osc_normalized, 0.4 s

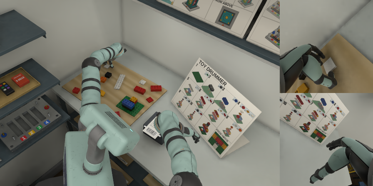R 461 85 186, 0 0 -100, 100 0 0, 81, tips 13 -10 103, 18 89 104, 3 90 105. L 227 834 15, 1 0 -100, 69 -73 0, 28, tips 13 -11 91, 13 -67 91, 5 -37 62. Base. Camera 134 -476 1140, 16 67 -73, 98 -22 1

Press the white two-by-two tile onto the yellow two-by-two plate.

[0.000, 0.000, 0.000, 0.000, 0.000, 0.000, -1.00, 0.000, 0.000, 0.000, 0.000, 0.000, 0.000, 0.000, 0.000, 0.000, 0.000, 0.002, -0.050, -0.003, 0.001, -0.013, 0.54, 0.007, -0.019, 0.000, 0.004, 0.037, 0.000, 0.000, 0.000, 0.000, 0.000, 0.000, 0.000]
